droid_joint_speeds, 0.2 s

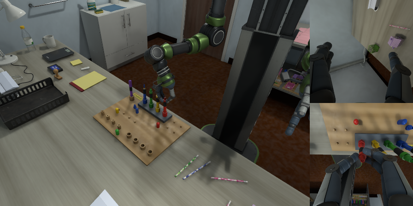R joints 22 -5 98 38 -105 75, 406 -282 145, -1 0 -100, -2 -100 0, 8, tips 0 -14 146, 12 11 147, -12 12 147. L joints 0 -3 132 0 -110 0, 546 222 405, 86 0 -51, -51 0 -86, 126, tips 0 75 145, 12 -74 147, -12 -74 147. Torso joints 777. Base. Camera 1047 142 775, -60 -46 -65, -60 80 -1

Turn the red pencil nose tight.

[-0.01, -0.40, 0.37, -0.08, 1.45, 1.71, 1.00, 0.000, 0.007, -0.004, 0.000, 0.012, -0.001, 0.000, 0.013, -0.002, 0.00, 0.01, -0.01, 0.00, 0.00, 0.00, 0.00, 0.000, 0.000, 0.000, 0.000, 0.000, 0.000, 0.000, 0.000, 0.000, 0.000, 0.000, 0.000, 0.00]
